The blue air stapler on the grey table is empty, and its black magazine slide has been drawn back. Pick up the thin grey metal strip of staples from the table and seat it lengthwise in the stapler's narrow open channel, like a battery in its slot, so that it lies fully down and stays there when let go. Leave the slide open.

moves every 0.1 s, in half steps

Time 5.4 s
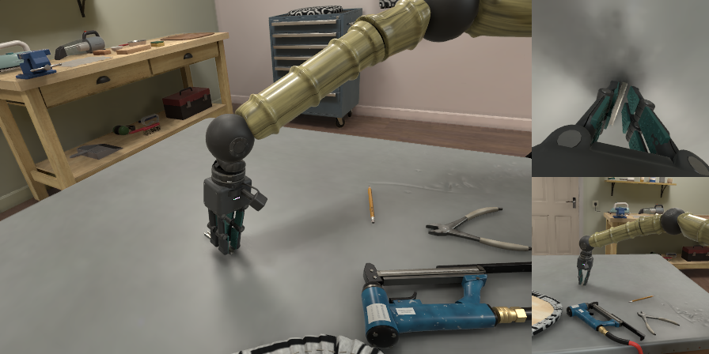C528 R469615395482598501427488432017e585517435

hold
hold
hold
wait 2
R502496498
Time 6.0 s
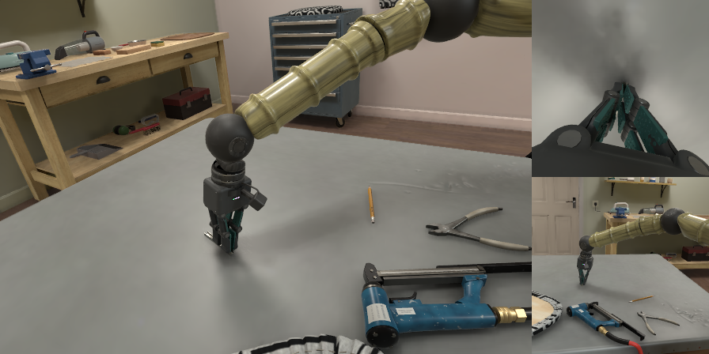C528 R469615395482598501427488432005e585517435

R502494498
R500494498
R498496498502502500515
R498498498502504500500
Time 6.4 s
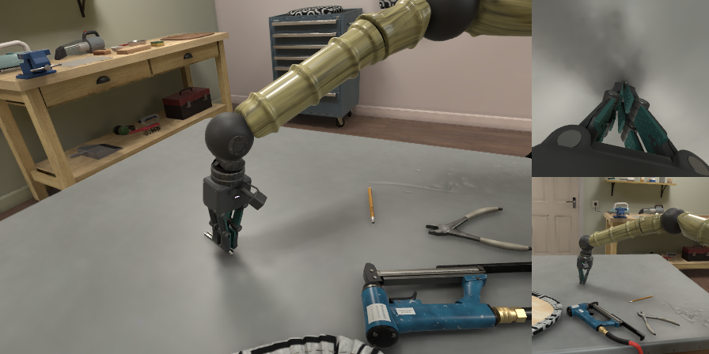C528 R469614394482598501427488432005e585516434

R500500498
R500502500
R500504500
R500504500
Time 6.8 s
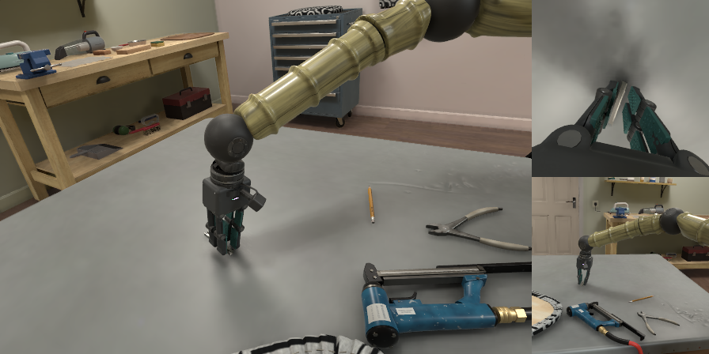C528 R469615394482598502426488433020e585517433

R502504500
hold
R500500500
hold
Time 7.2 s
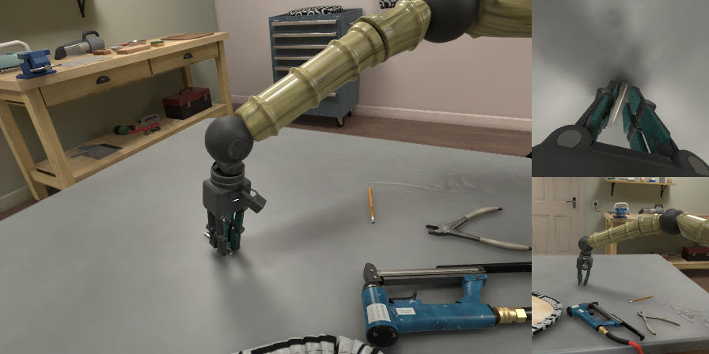C528 R469615394482598502426488433020e585517433

hold
hold
R500498500500502502497
hold
R500500502
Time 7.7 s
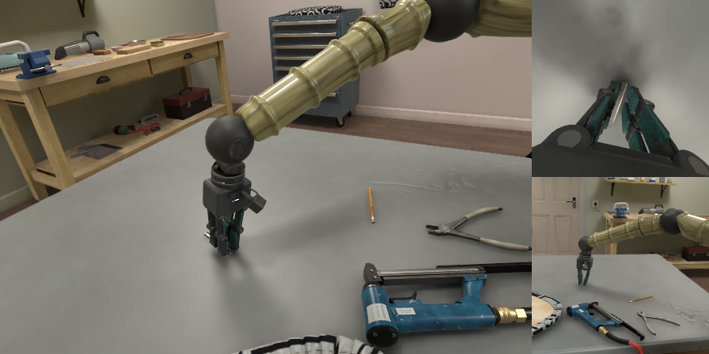C528 R469615394481598502426488434017e585517434

R500500500
R500500500500500500490
hold
hold
R500498498
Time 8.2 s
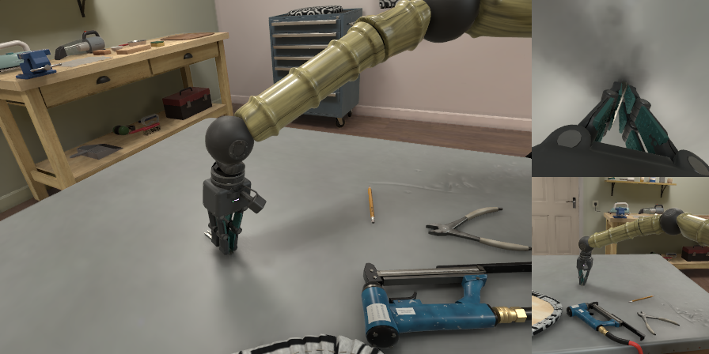C528 R469615395481598502426488434008e585517434

hold
hold
hold
R504482500
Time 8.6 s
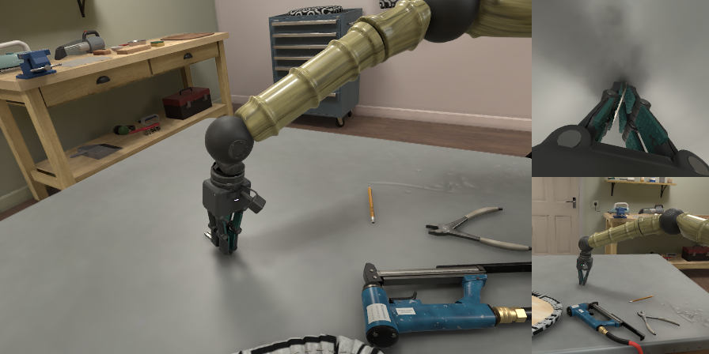C528 R469615394481598502426488434008e585517434

R510462500e506476518
R520438498496506498500e512462530
R532430496490514494500e516454538
R544446496482526490500
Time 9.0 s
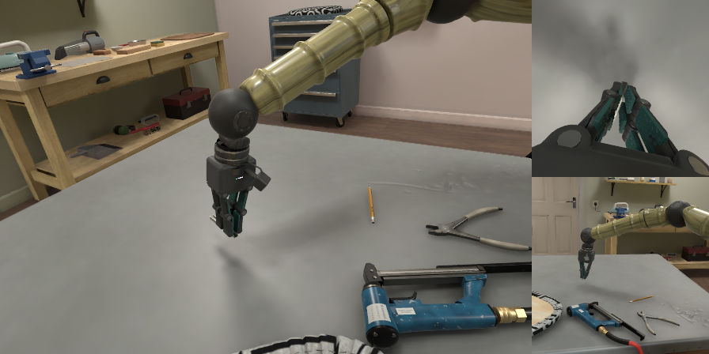C528 R474602394484599499421486441008e588509440

R554470496476536484500
R558482496472542482500
R558482496470542482500
R558480496470542482500
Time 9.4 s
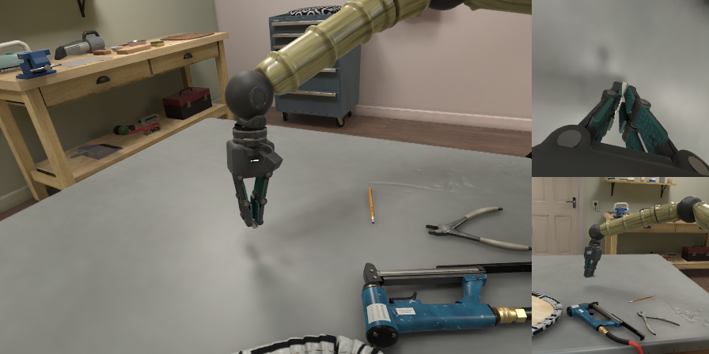C528 R487598393493598482405487471008e593504452

R558482496470542482500e531500572
R556482496470542482500
R558484498470542480500
R560484496470540478500
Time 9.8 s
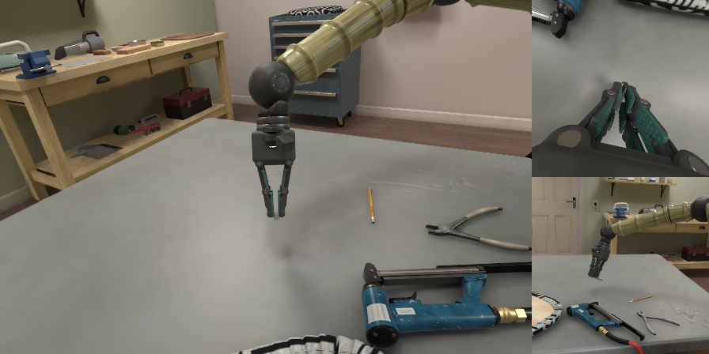C528 R498595392496593464400496501008e600503468

R560486496472540476500
R560490496472540474500
R562492496472538472500
R564494495474538470500e538520560
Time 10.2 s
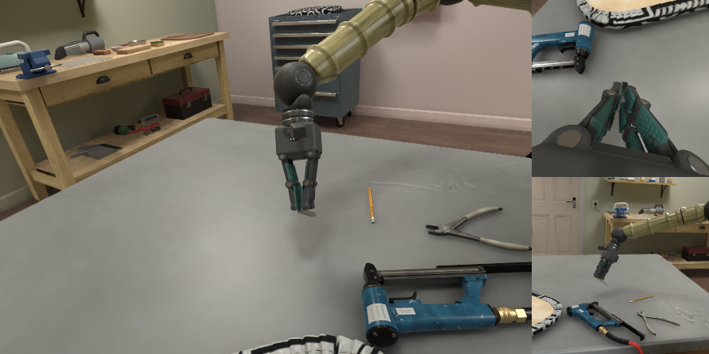C528 R512592391499583445407520532008e609504482

R564496495474536468500
R564502495474534466500
R564504497476532464500
R564506497476528462500
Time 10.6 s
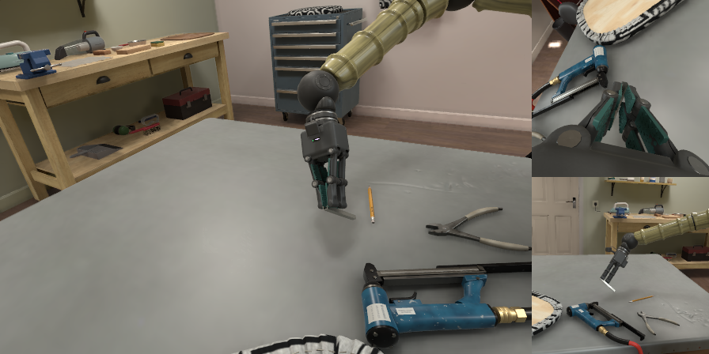C528 R526592391502571430427549547008e617508493

R564508495476528460500
R564510495476528458500
R564510497474526458500
R566510497476526460500
